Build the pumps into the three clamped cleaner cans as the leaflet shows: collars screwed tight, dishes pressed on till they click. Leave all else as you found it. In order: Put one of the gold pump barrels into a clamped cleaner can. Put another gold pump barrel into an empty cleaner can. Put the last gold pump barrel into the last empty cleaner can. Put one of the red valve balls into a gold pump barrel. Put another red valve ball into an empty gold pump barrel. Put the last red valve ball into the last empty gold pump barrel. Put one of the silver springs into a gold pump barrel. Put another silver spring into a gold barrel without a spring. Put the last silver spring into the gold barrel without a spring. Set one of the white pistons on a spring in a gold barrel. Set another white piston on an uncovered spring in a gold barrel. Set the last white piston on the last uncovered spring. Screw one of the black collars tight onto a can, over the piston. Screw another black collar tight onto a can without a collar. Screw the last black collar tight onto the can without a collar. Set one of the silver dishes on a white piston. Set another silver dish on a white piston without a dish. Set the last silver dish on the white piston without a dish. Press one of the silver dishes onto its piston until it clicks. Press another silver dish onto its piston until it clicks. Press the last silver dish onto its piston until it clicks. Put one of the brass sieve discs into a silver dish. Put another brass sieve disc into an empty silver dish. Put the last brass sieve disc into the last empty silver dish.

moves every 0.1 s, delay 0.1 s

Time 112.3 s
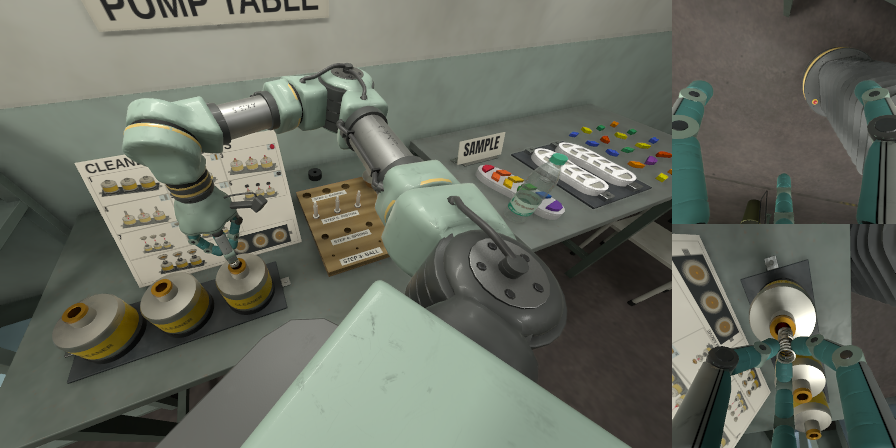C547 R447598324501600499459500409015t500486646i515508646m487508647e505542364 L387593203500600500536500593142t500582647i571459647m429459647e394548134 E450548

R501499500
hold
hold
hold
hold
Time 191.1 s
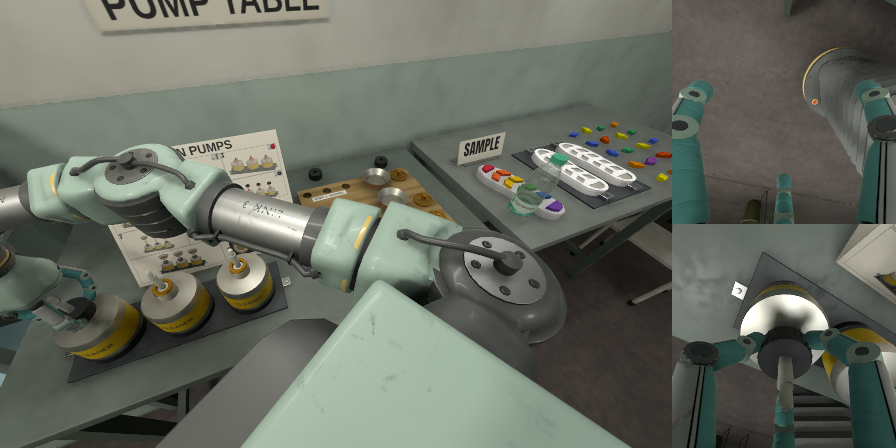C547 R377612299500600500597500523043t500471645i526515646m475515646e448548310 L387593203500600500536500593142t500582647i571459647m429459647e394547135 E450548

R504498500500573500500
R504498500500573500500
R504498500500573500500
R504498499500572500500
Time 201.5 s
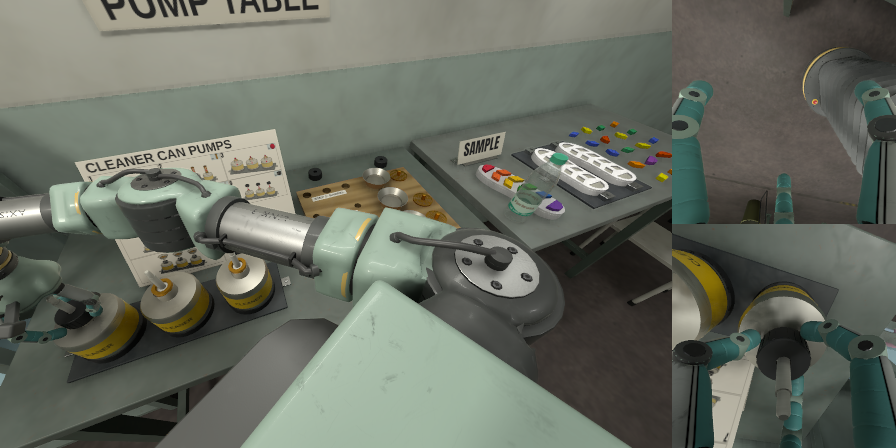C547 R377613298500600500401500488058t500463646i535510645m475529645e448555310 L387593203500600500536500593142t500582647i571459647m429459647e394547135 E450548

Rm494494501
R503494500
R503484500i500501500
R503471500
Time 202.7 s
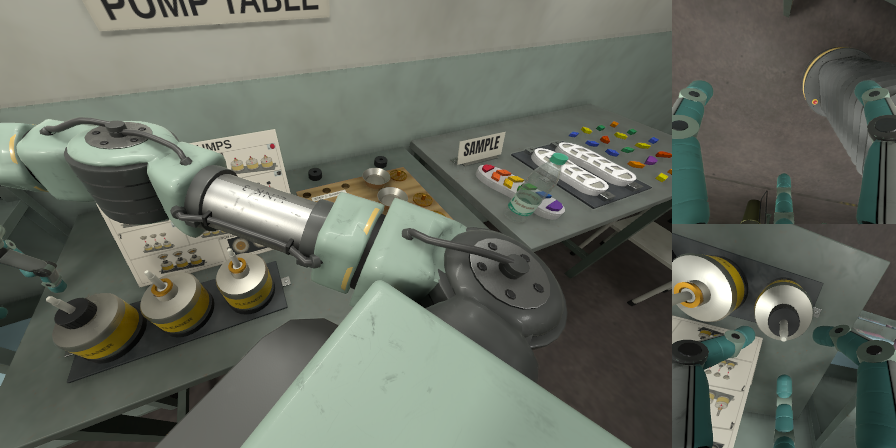C547 R377588299500600500401500488065t500459647i535520646m465521647e448539308 L387593203500600500536500593142t500582647i571459647m429459647e394547135 E450548

hold
hold
hold
hold
B497497506
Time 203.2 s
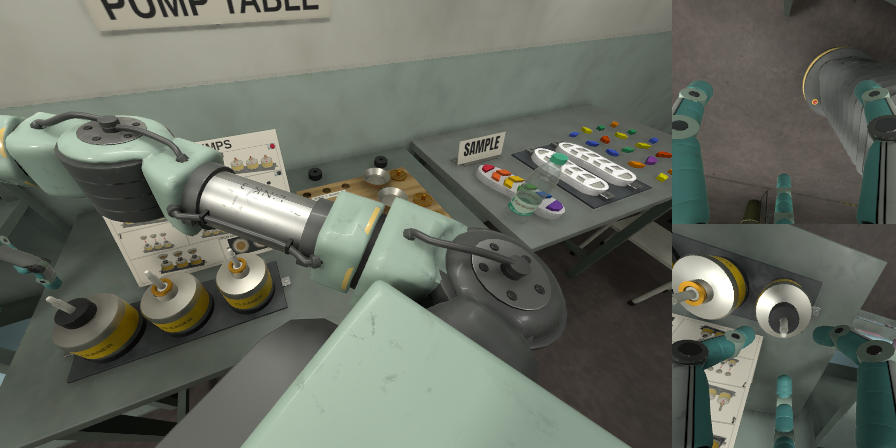C547 R377586299500600500401500488065t500459647i535520646m465521647e448537307 L387593203500600500536500593142t500582647i571459647m429459647e394547135 E450548

B491490517
B485483531
L507496500500500501500 B480476543
R509496499 L507496500 B475470554
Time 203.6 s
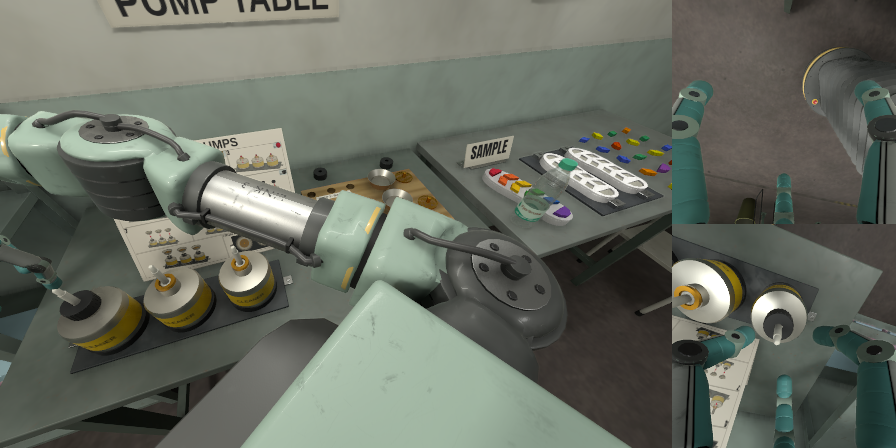C547 R378587299500600500401500488065t500459647i535520646m465521647e450537308 L388593203501600500536500593142t500582647i571459647m429459647e396547135 E450548

B470464563
B467460571
B465456576
B463454579
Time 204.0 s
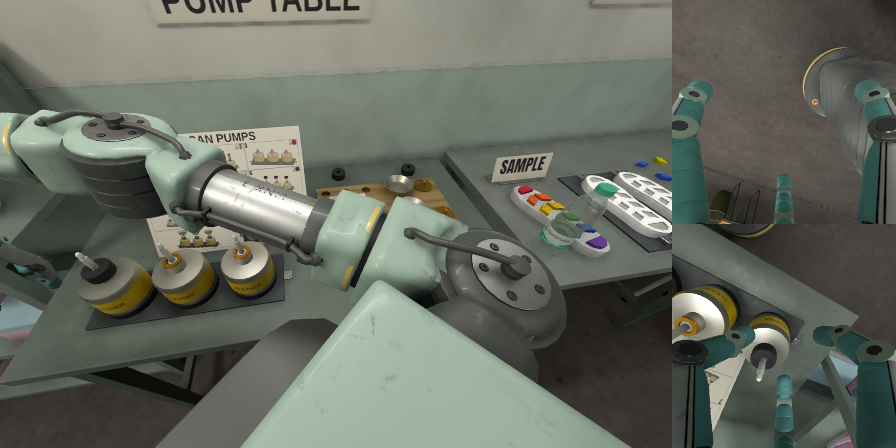C547 R378586299500600500401500488065t500459647i535520646m465521647e448537309 L388593203500600500536500593142t500582647i571459647m429459647e394547135 E450548

B463454580
B464455580
B465456576
B467460570
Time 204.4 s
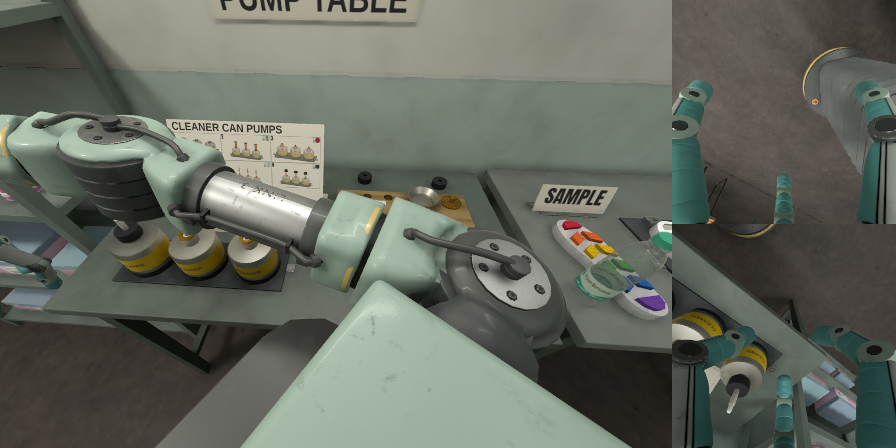C547 R377586299500600500401500488065t500459647i535520646m465521647e447538308 L387593204500600500536500593142t500582647i571459647m429459647e393547136 E450548

B471464563
B475470554
B480476543
B485483531
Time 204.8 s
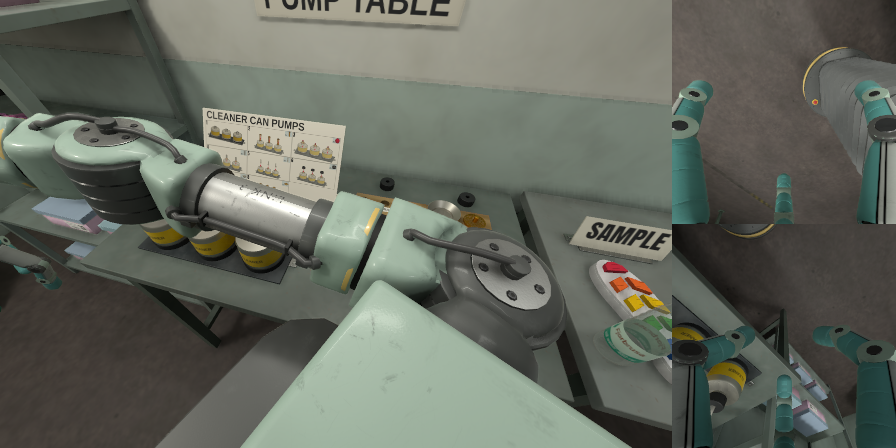C547 R377586299500600500401500488065t500459647i535520646m465521647e446538307 L386593204500600500536500593142t500582647i571459647m429459647e392547135 E450548

B491490518
hold
hold
hold
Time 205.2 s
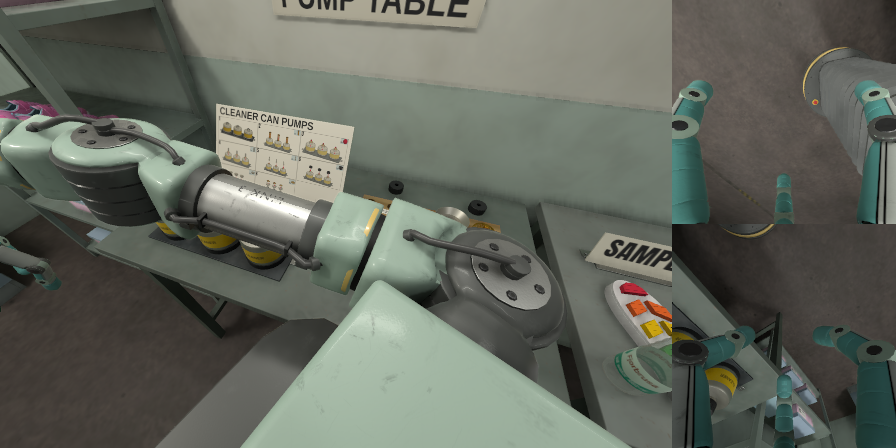C547 R377586299500600500401500488065t500459647i535520646m465521647e446538306 L386593203500600500536500593142t500582647i571459647m429459647e392547135 E450548

hold
hold
hold
hold
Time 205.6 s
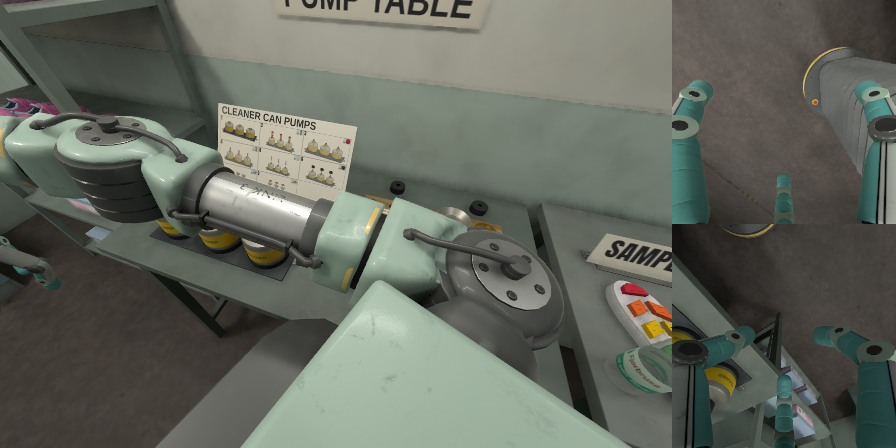C547 R378587298500600500401500488065t500459647i535520646m465521647e448537307 L387593203500600500536500593142t500582647i571459647m429459647e394547135 E450548

hold
hold
R512498503500496500500t500498500i502501500m498501500
R525496507500491500500
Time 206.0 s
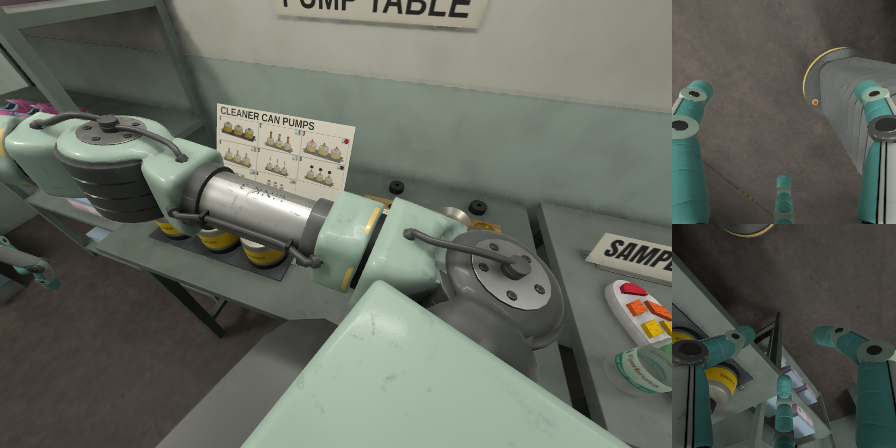C547 R377586298500600500401500488065t500459647i535520646m465521647e447537307 L387593203500600500536500593142t500582647i571459647m429459647e394547135 E450548

R542498512500485500500
R553501515500481500500
R561505517500477500500
R566508517500475500500
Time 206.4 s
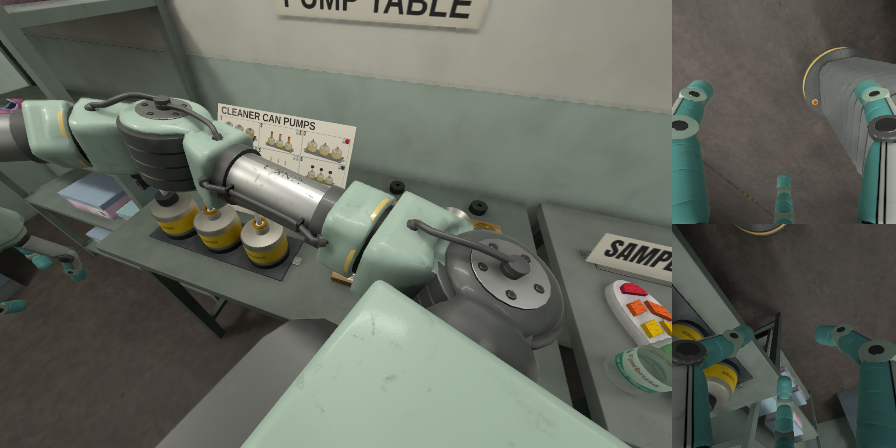C547 R388586302500600500403500474069t500457647i537521646m464522647e455538323 L387593203500600500536500593142t500582647i571459647m429459647e394547135 E450548

R569510518500473500500
R571511518499472499500
R572511519499472499500
R572511519500472499500
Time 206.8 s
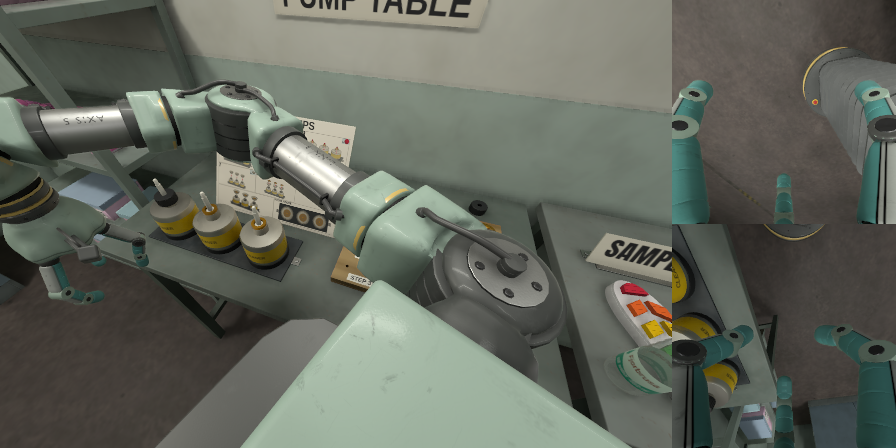C547 R409589308499600500415499447069t500457647i537521646m463522647e470541343 L387593203500600500536500593142t500582647i571459647m429459647e394547134 E450548

R572512519500472499500
R571513520500472499500
R571513520500472499500
R570513520500472499500
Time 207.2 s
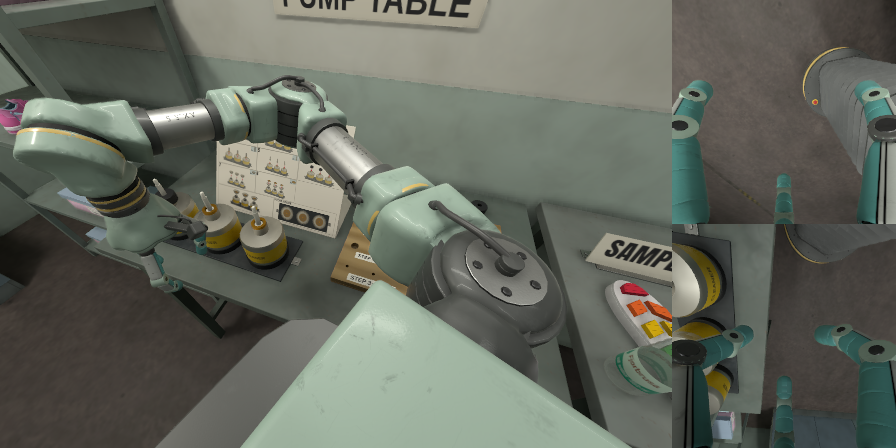C547 R432594314499600500436499423069t500457647i537521646m463522647e488544356 L387593203500600500536500593142t500582647i571459647m429459647e394547134 E450548

R570513520500472499500
R570513521500472499500
R569513523500472500500
R569513525500473500500
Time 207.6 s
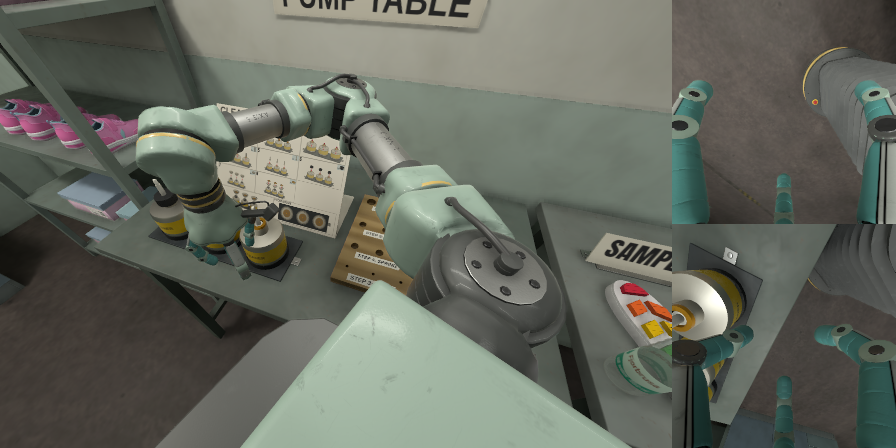C547 R455598321499600500464500407069t500457647i537521646m463522647e509546365 L386593203500600500536500593142t500582647i571459647m429459647e394547134 E450548

R568513527500473500500
R567513529500473499500
R565513531500472499500
R564514533500472499500
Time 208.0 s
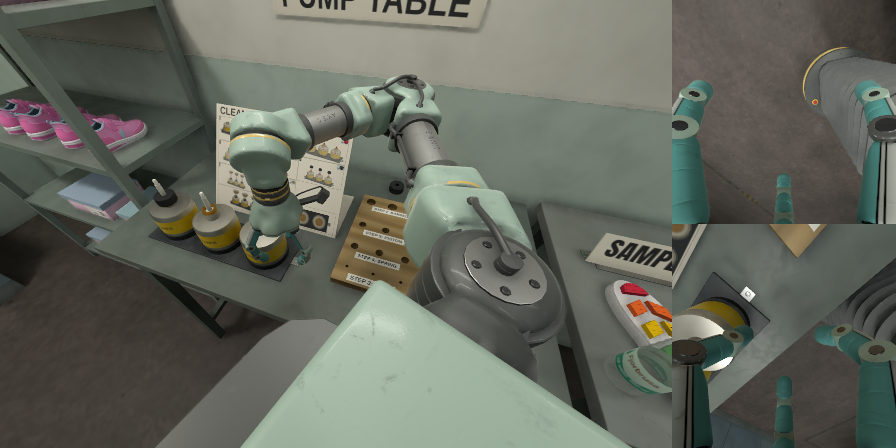C547 R477603330499600500495500400069t500457647i537521646m463522647e536547368 L386593203500600500536500593142t500582647i571459647m429459647e393547134 E450548

R563514535500472500500
R561514538500472500500
R560513541501472500500
R558514544501472500500
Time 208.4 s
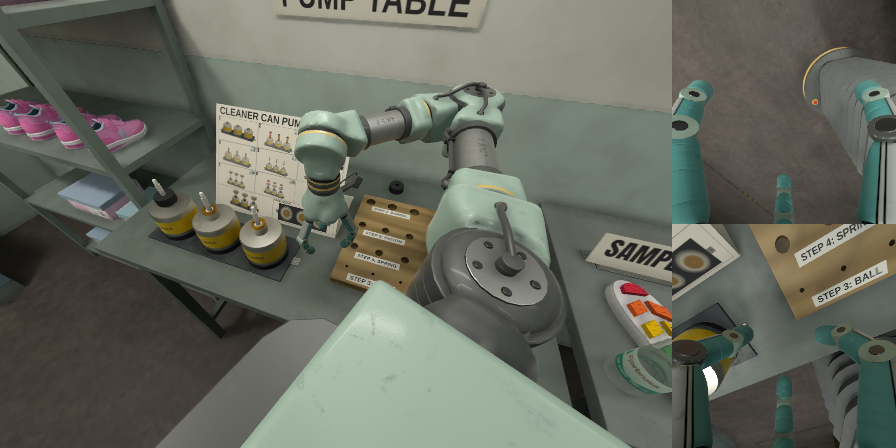C547 R497608341499600499526499404069t500457647i537521646m463522647e565549362 L386593203500600500536500593142t500582647i571459647m429459647e393547134 E450548

R555514546501472499500
R553514548501472499500
R549513552501472500500
R546513554501472500500
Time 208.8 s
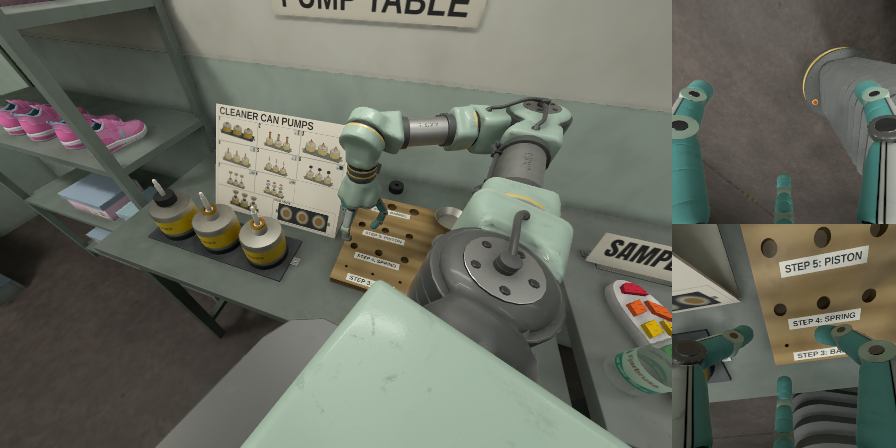C547 R515613357500600499555500417069t500457647i537521646m463522647e586551351 L386593203500600500536500593142t500582647i571459647m429459647e393547134 E450548

R543512557501472500500
R539512558501472500500
R536512560501472500500
R534512562501471500500
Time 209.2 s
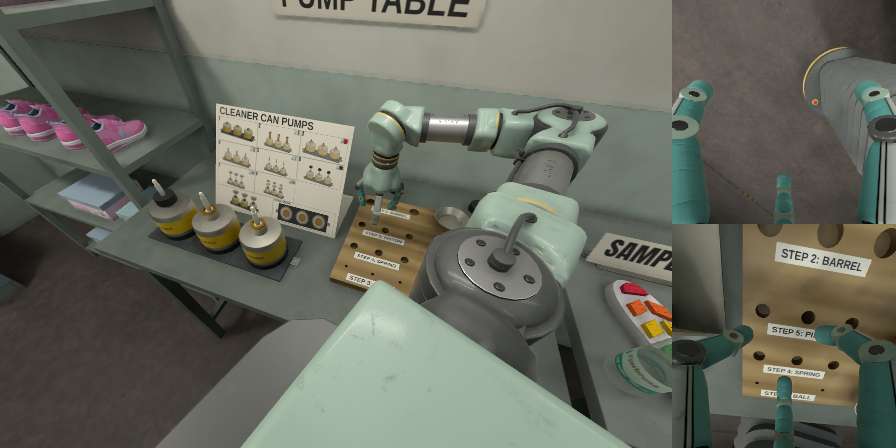C547 R530618375500600499578500438069t500457647i537521646m463522647e593551345 L386593203500600500536500593142t500582647i571459647m429459647e392547134 E450548

R533513563501471499500
R532513564501472500500
R532513563501472500500
R532513563501472500500
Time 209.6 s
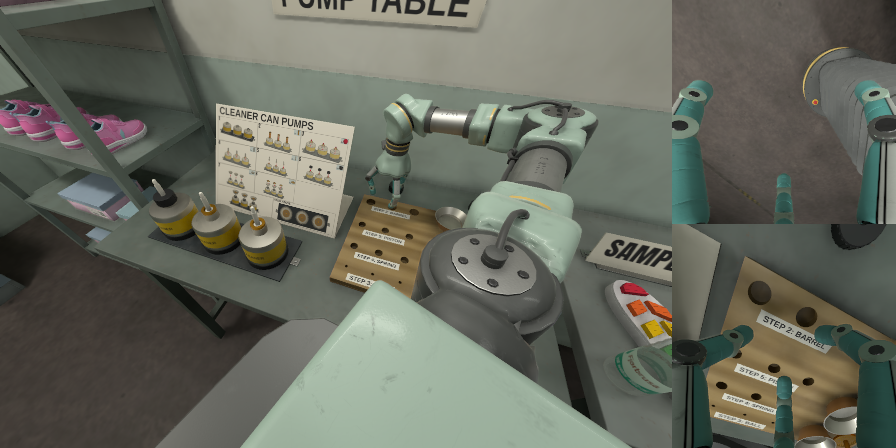C547 R541622396500600499594500466069t500457647i537521646m463522647e590551347 L386593203500600500536500593142t500582647i571459647m429459647e393547134 E450548

R531514561501473500500
R529515557501474500500e459507526
R524515547501478499500e458506525
R519514536502482499500e461508521
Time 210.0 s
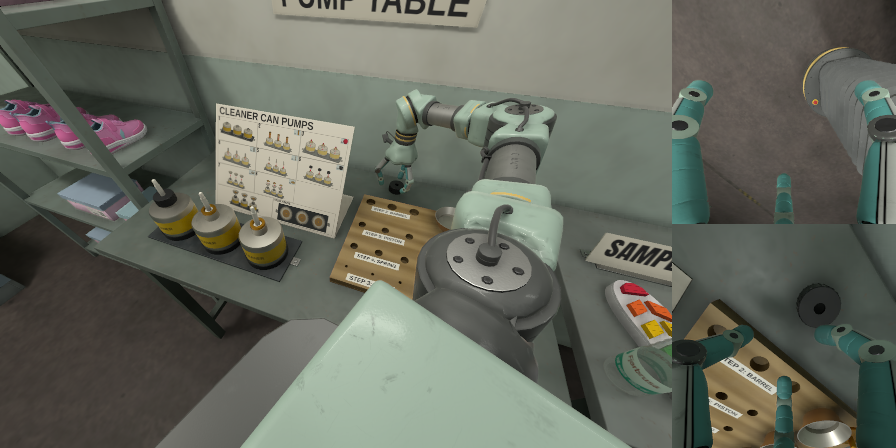C547 R551628417499600499600501496069t500457647i537521646m463522647e579553355 L386593203500600500536500593142t500582647i571459647m429459647e393547134 E450548

R512509523502488499500
R507504511
hold
hold
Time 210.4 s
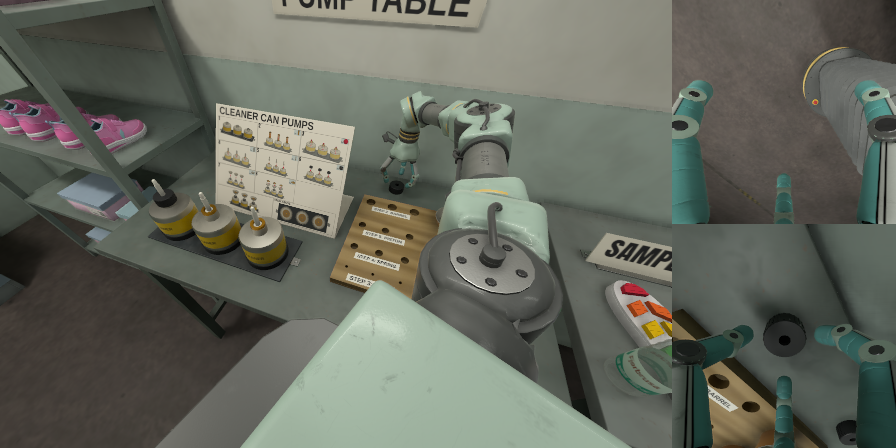C548 R556632427500600500599500513069t500457647i537521646m463522647e569555360 L386593203500600500536500593142t500582647i571459647m429459647e393547134 E450548

hold
hold
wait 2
R499498498
R498498498
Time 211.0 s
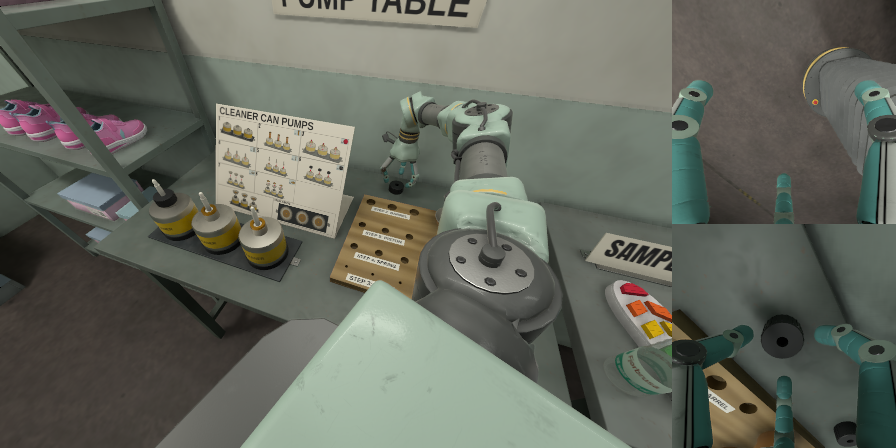C548 R556632427500600500599500513069t500457647i537521646m463522647e569556360 L386593203500600500536500593142t500582647i571459647m429459647e393547134 E450548

hold
hold
hold
hold
R501512498t500505500i496498500m504497500
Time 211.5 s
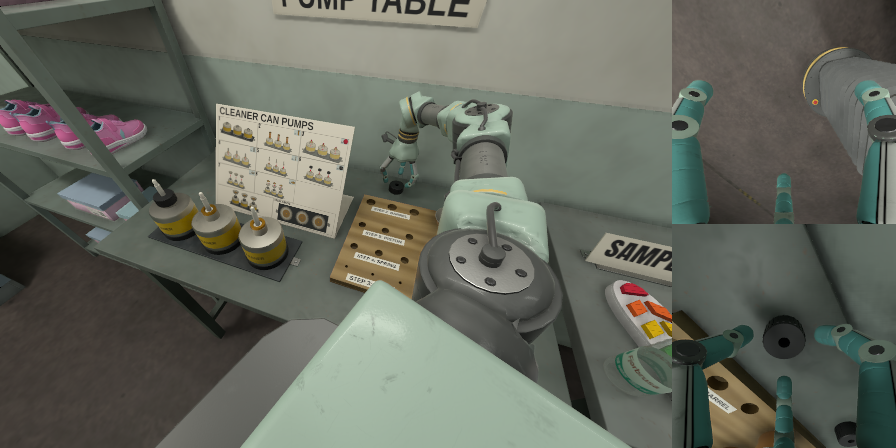C547 R556632427500600500599500513069t500457647i537521646m463522647e569556360 L386593203500600500536500593142t500582647i571459647m429459647e393547134 E450548

R501523497
R501525497t500505500i496498500m504497500
R501517498500500501500t500505500i496498500m505497500
R500507499t500505500i496498500m505497500
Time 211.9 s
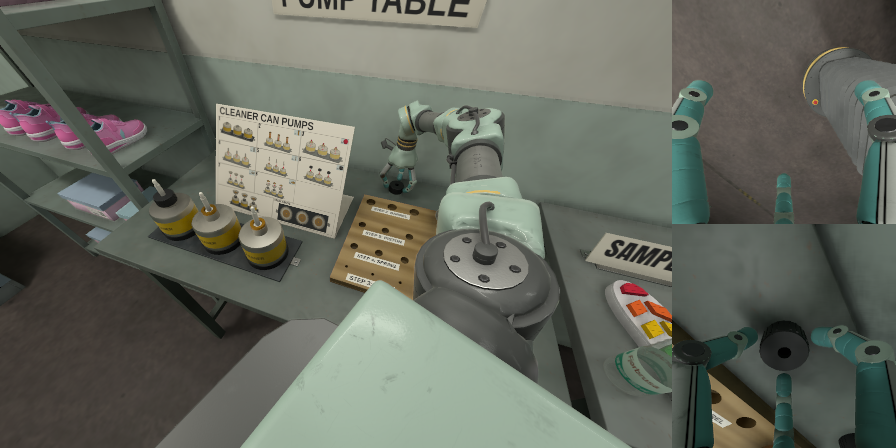C548 R556639427500600500599500513060t500462647i533519646m467519647e568558360 L386593203500600500536500593142t500582647i571459647m429459647e393547134 E450548

Rt500505500i496498500m505497500
Rt500505500i496498500m505497500
Rt500505500i496498500m505497500
Rt500501500i496498500m501500500
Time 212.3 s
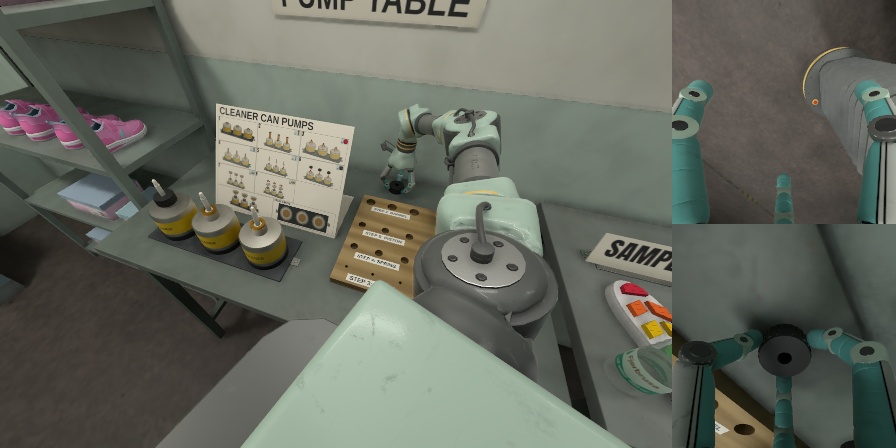C547 R556640427499600500599501513049t500468647i529517646m472516647e567559361 L386593203500600500536500593142t500582647i571459647m429459647e393547134 E450548

Rt500505498i494496498m507496497
Rt500516494i482489492m520488491
Rt500526489i471483485m531482483
Rt500527488i468482482m533481481
R500497498m531481481
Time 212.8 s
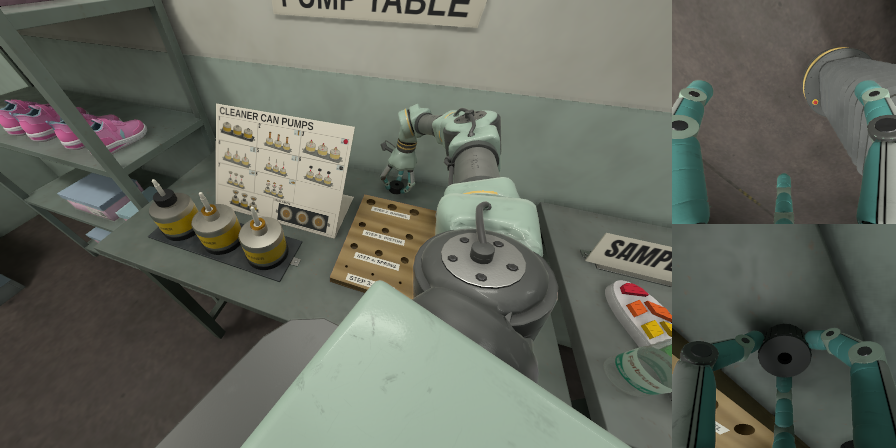C548 R556640427499600500599501513045t500470646i528516646m475515646e567559361 L386593203500600500536500593142t500582647i571459647m429459647e393547134 E450548

R500491497
R499484496500499500500m530480481
R497477491500496500500
R494472484500493500500
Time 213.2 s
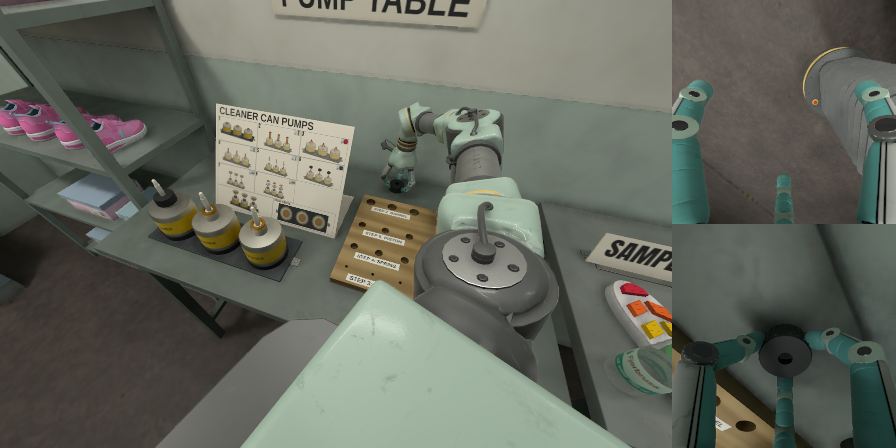C548 R556638426499600500599501513044t500471646i528516646m475516646e568558360 L386593203500600500536500593142t500582647i571459647m429459647e393547134 E450548

R492467477500490500500
R490464469500488500500
R488459458500484500500
R487456446500481500500
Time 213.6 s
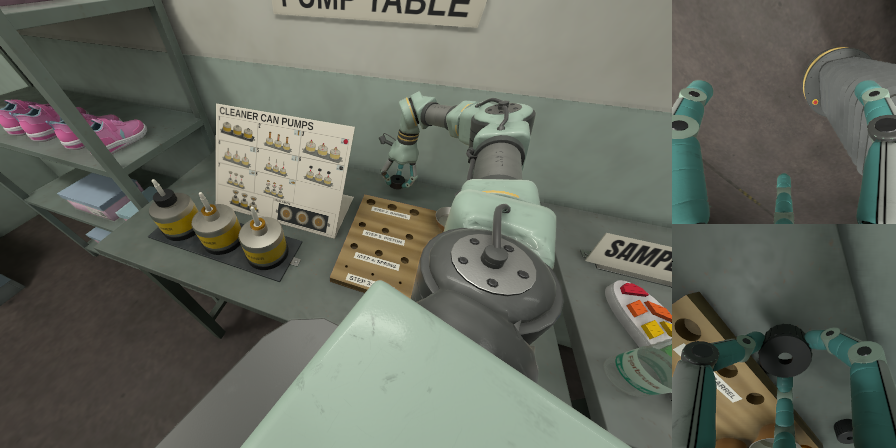C548 R553629420500600500597500523044t500471646i528516646m475516646e577553356 L386593203500600500536500593142t500582647i571459647m429459647e393547134 E450548

R488456435500479500500
R488460429500479500500
R485466429500479500500e533500470
R479471434499480500500i467483482m530479481e522501478
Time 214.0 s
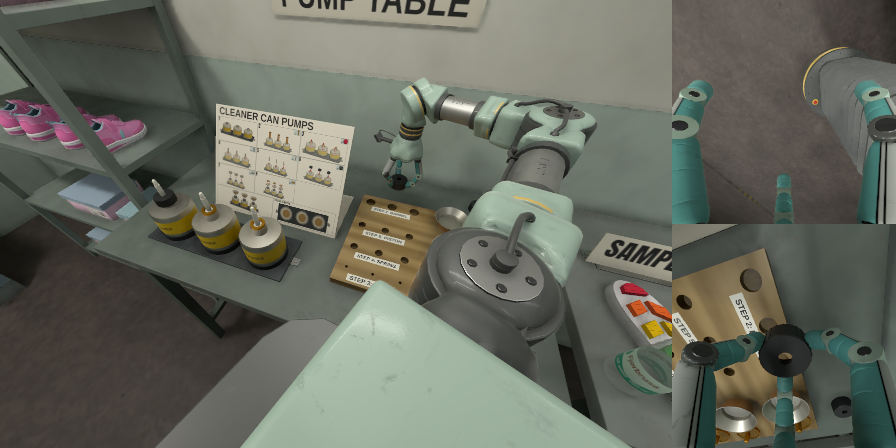C547 R549615402500600501590500544044t500471646i528516646m475516646e592551345 L386593203500600500536500593142t500582647i571459647m429459647e393547134 E450548

R468475443499480500500e506502492
R455477453499480500500
R443478463499480500500
R435479470499480500500
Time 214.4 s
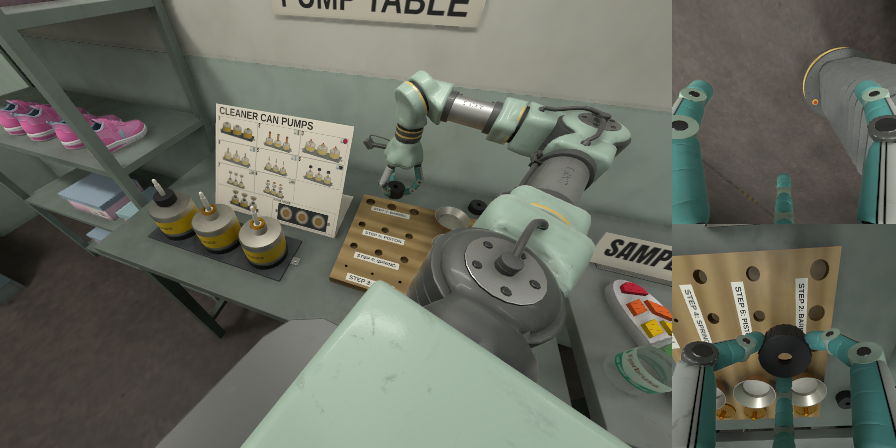C547 R539606382500600501577500563044t500470646i527516646m475515646e597551341 L386592203500600500536500593142t500582647i571459647m429459647e392547135 E450548

R434481477499481500500
R435482482499481500500
R437484487499482500500
R436484490500482500500
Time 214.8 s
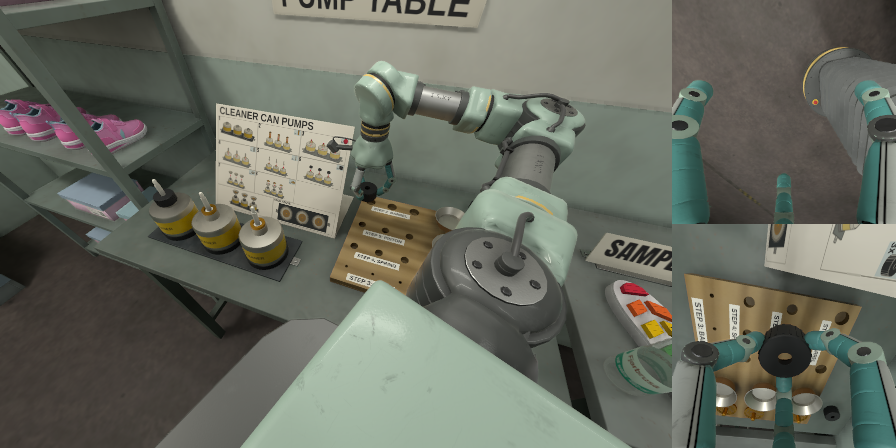C547 R518600374500600500561500579044t500470646i527516646m475515646e585549351 L386593203500600500536500593142t500582647i571459647m429459647e393547134 E450548

R432484492500481501500
R425483494500480501500e428488529
R420483495500478501500e423485525
R417483497500478500500
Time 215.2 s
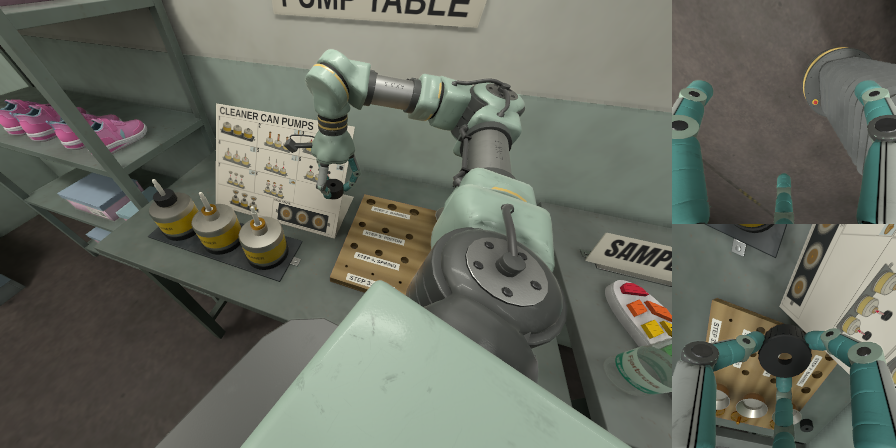C547 R496595371500600500543500590044t500470646i527516646m475515646e565547362 L386593203500600500536500593142t500582647i571459647m429459647e393547134 E450548

R417484497500477500500
R417484497500477500500
R417485497501477501500
R417487497501477501500
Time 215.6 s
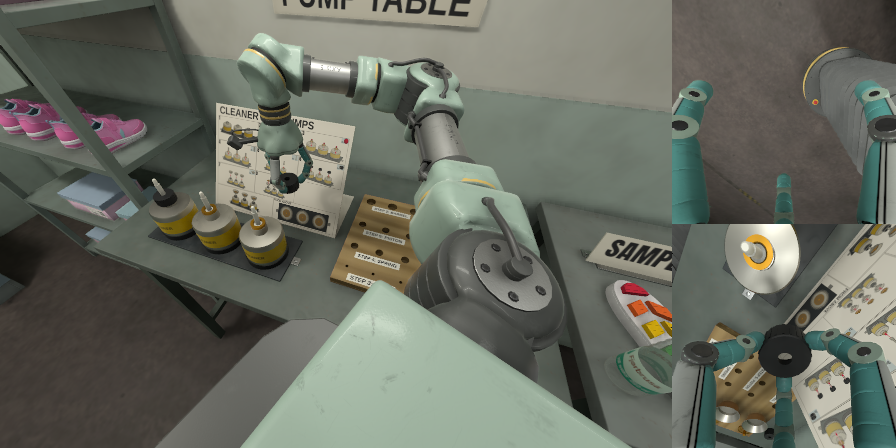C547 R468590370501600499518501598044t500470646i527516646m475515646e538541367 L386592203500600500536500593142t500582647i571459647m429459647e393547134 E450548

R416489497501477501500
R417491497500477501500
R420496496500478501500
R427501495500480501500
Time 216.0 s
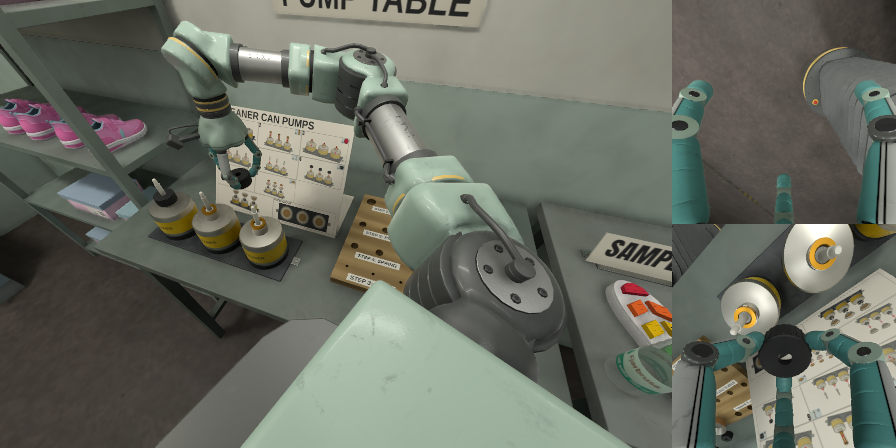C547 R440587370500600500491500600044t500470646i527516646m475515646e510536364 L386592203500600500536500593142t500582647i571459647m429459647e393547134 E450548

R444507495501484501500
R461511496501488501500
R481509497
R493505499
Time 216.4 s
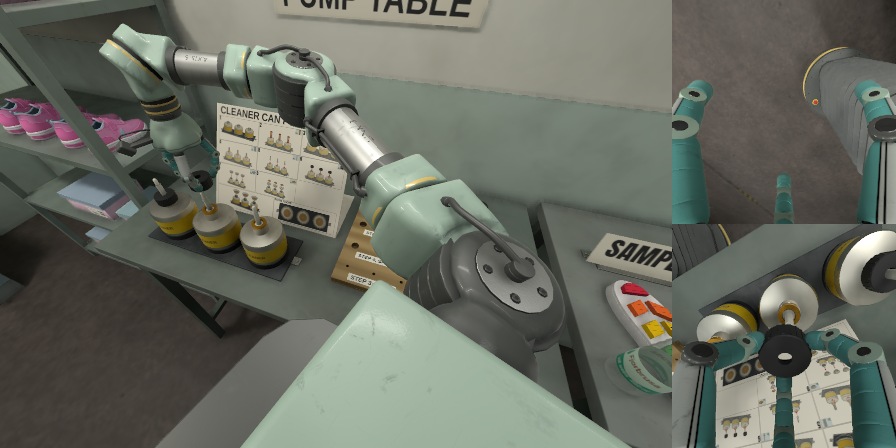C547 R419588368500600500471501596044t500470646i527516646m475515646e489535355 L387593203500600500536500593142t500582647i571459647m429459647e394547134 E450548

hold
hold
hold
hold
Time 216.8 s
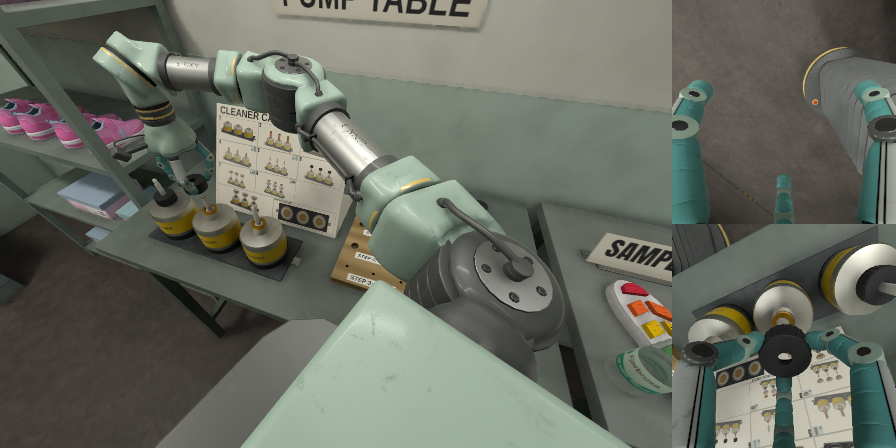C547 R416590368500600500469500595044t500470646i527516646m474515646e486536354 L387592203500600500536500593142t500582647i571459647m429459647e394547134 E450548

hold
hold
R504498501
hold
hold
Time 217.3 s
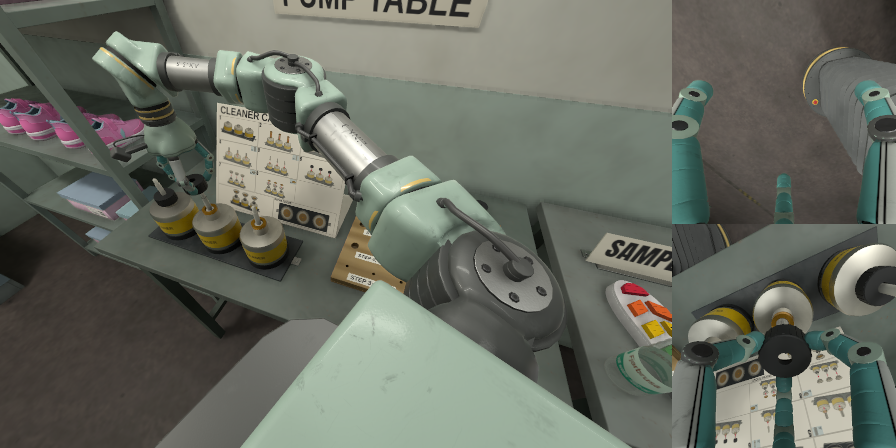C547 R416590368500600500469500595044t500470646i527516646m475515646e486536354 L387593203500600500536500593142t500582647i571459647m429459647e394547134 E450548

L502498500
R502499500
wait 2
R503503499t500532483i461479474m537475473
R504507499t500534482i460478472m538475471
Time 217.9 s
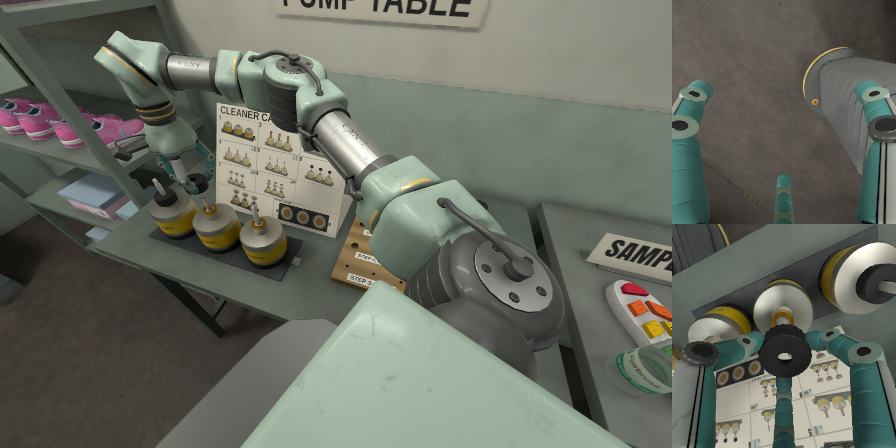C547 R417590368500600500469500595044t500470646i527516646m475515646e487536354 L387592203500600500536500593142t500582647i571459647m429459647e394547134 E450548

R504507499m539474471
R503505500m539475471
R502504500
R502507500
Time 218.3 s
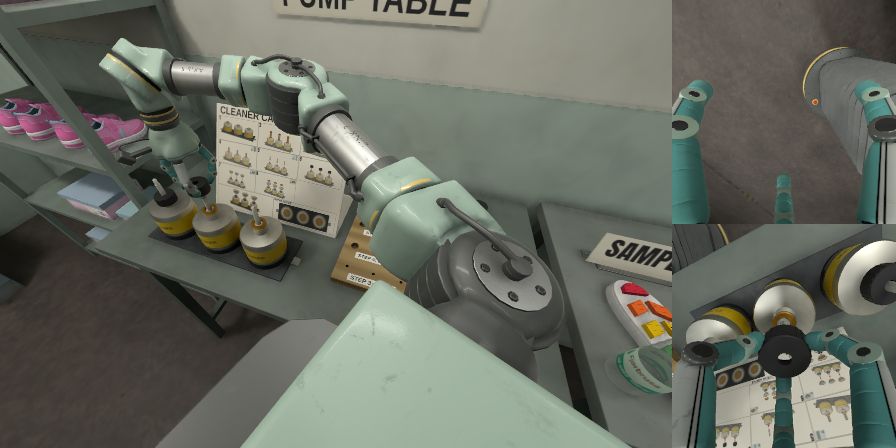C547 R417592368500600500469500595044t500471646i526516645m474514646e487537355 L387592203500600500536500593142t500582647i571459647m429459647e394547134 E450548

R502514499
R502522499
R502529500
R502533500e497526501
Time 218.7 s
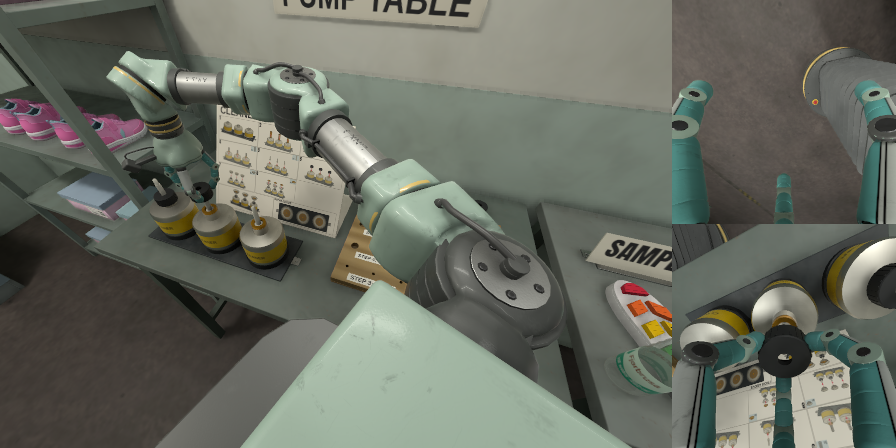C547 R417597368500600500469500595044t500471646i526516645m474514646e487540355 L387592203500600500536500593142t500582647i571459647m429459647e394547134 E450548

R502532500
R502527500500503500500
R502517500500522500500
R502508499500543500500
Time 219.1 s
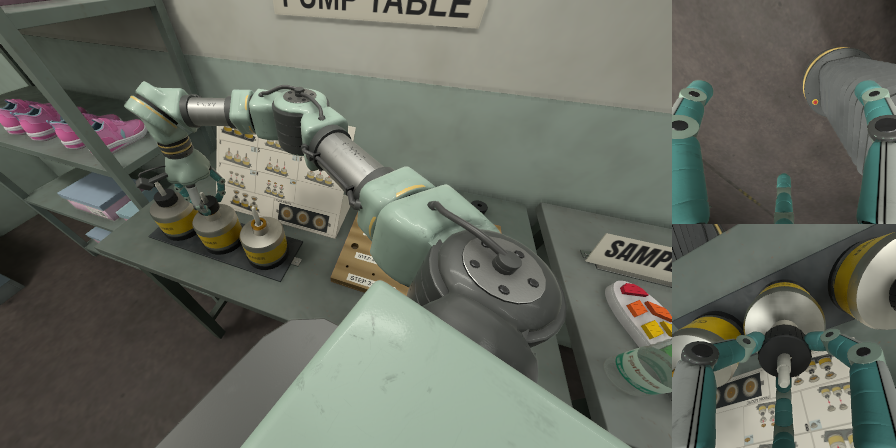C547 R417608368500600500471500596044t500471646i526516645m474514646e488548356 L387593203500600500536500593142t500582647i571459647m429459647e394547134 E450548

R501501499500560501500
R502501500500567500500
R502501500500570500500
R502501500500570500500e496512498
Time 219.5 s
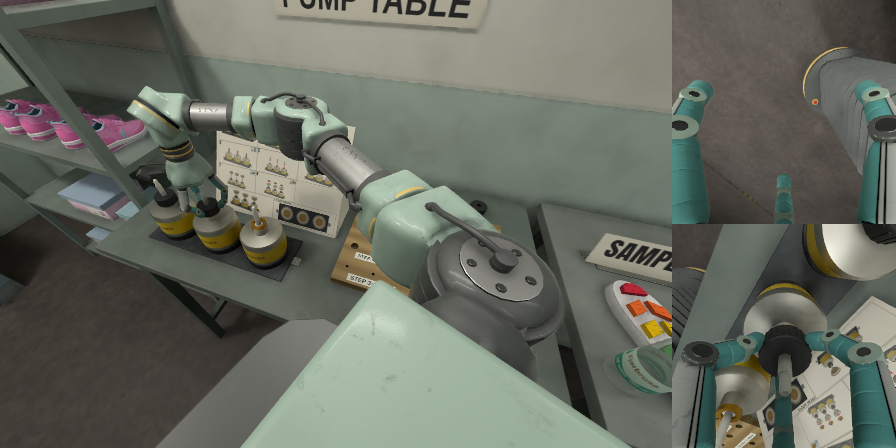C547 R417609368500600500534500594043t500471646i526516645m474514646e487551356 L387593203500600500536500593142t500582647i571459647m429459647e394547134 E450548

R502501500500570500500 Le498501502
R502501500500570500500i461477472m540476471e497514497
R502501500500570500500
R502501500500570500500
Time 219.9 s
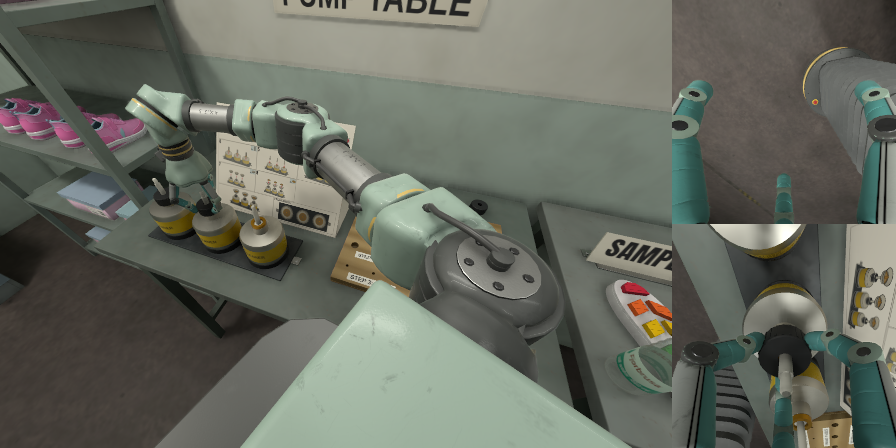C547 R417609368500600500591500541043t500471646i526516645m474514646e487553356 L387592203500600500536500593142t500582647i571459647m429459647e394547134 E450548

R502501500500570500500
R502501500500570500500
R502501500500570500500
R502501500500570500500e495505497
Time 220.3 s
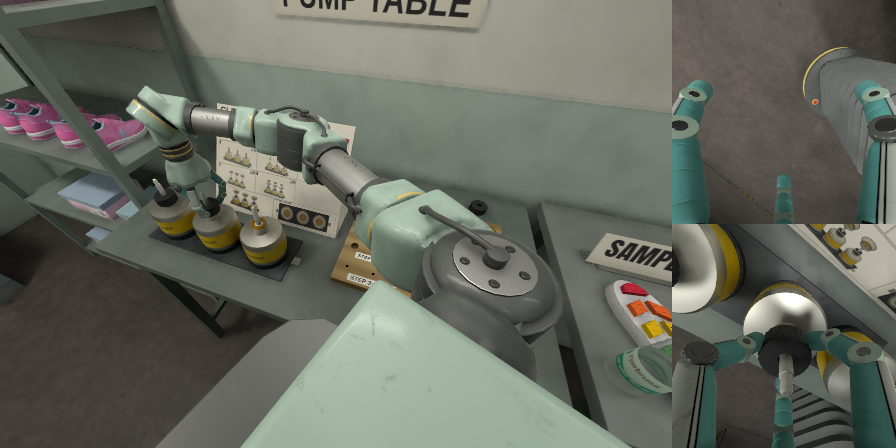C547 R417609368500600500593501464043t500471646i527516645m474514646e487557355 L387593203500600500536500593142t500582647i571459647m429459647e394547134 E450548

R502501500499570500500e497500498
R503501500499571500500
R503501500499571500500e498499499
R503501500500570500500
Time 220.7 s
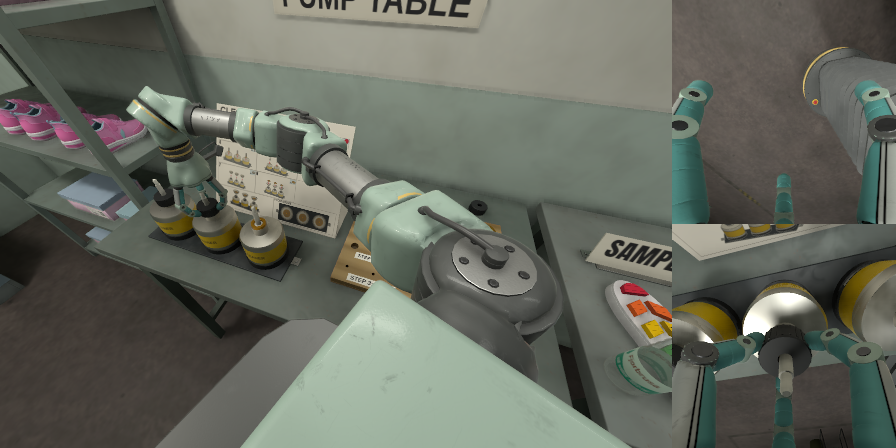C547 R417609368499600500539500408043t500471646i526516645m474514646e486558355 L387593203500600500536500593142t500582647i571459647m429459647e394547134 E450548

R503501500500570500500e497499499
R503501500500570500500
R503501500499570500500e496502498
R503501500499570500500
